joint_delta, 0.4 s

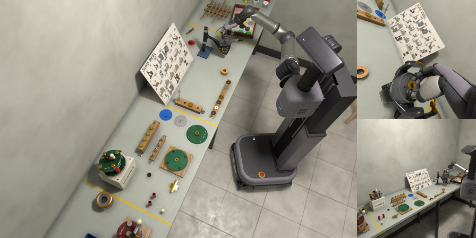R joints 114 113 93 99 -89 -80 -10, 336 -522 207, 0 0 -100, 100 -7 0, 18, tips 13 24 104, 20 54 105, 6 55 105, -8 34 53. Torso joints 697. Base. Camera 725 806 1515, -3 -50 -87, -100 6 0

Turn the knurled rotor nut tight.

R483512510551418510659485t502521493i499489497m499491497r500500497 B500500500
